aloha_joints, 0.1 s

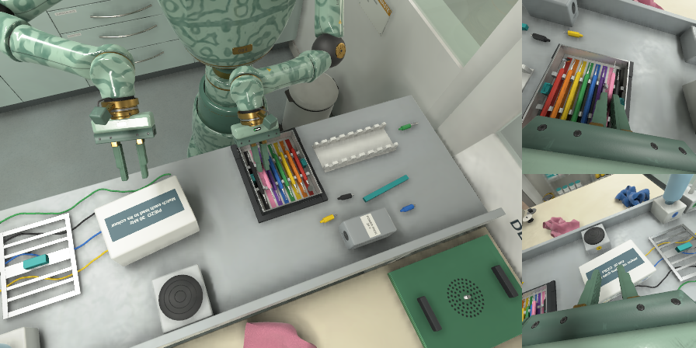R joints 61 74 -63 130 60 -83 -86, 496 -347 1078, 73 -12 -67, -16 -99 0, 30. L joints 44 0 -68 91 33 -111 -75, 494 -54 935, 68 1 -73, 2 -100 0, 8. Torso joints 389. Base. Camera 872 -238 1760, -39 19 -90, 32 94 6
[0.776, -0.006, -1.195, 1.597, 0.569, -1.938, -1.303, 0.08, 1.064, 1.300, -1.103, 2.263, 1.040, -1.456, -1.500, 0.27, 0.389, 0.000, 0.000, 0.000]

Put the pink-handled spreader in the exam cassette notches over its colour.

[0.774, 0.001, -1.212, 1.580, 0.553, -1.906, -1.301, 0.00, 1.064, 1.299, -1.103, 2.263, 1.040, -1.457, -1.500, 0.27, 0.389, 0.000, 0.000, 0.000]
